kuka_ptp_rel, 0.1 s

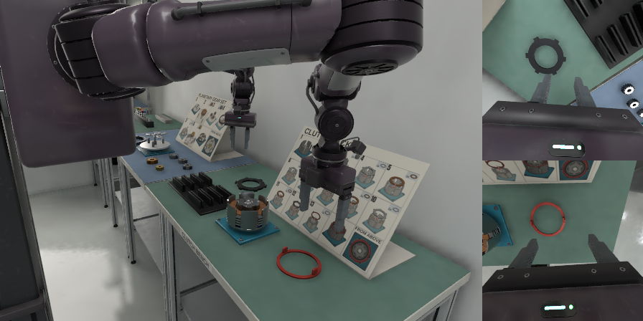R joints 104 50 -116 103 -73 5 -41, 477 -252 161, 0 0 -100, 4 -100 0, 88. L joints 93 32 -107 57 -79 10 -21, 611 286 160, -1 0 -100, -69 72 0, 41. Torso joints 868. Base. Camera -11 -661 495, 52 78 -33, 84 -54 3

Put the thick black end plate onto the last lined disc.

R: PTP_REL {A1 -0.05, A2 -0.08, A3 -0.01, A4 -0.16, A5 0.03, A6 0.05, A7 -0.07}
L: PTP_REL {A1 -0.04, A2 -0.17, A3 -0.05, A4 -0.29, A5 0.01, A6 0.08, A7 -0.11}
